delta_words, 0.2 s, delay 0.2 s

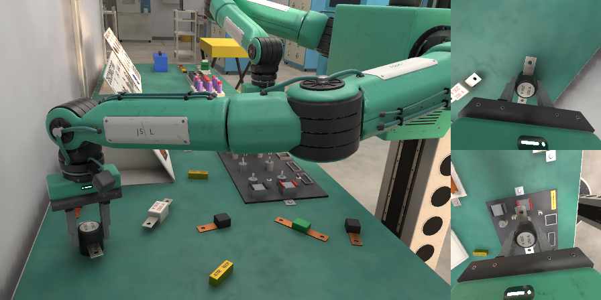R 111 329 998, 1 100 2, 97 -1 23, 41. L -223 398 556, 0 100 -1, -87 0 -49, 41. Base. Camera 1229, 2 38 93, 100 -4 0

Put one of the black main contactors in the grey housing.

R right 17 down 31 near 41 tipaway 0 close 10 L near 1 tipaway 0 close 10 B500500500
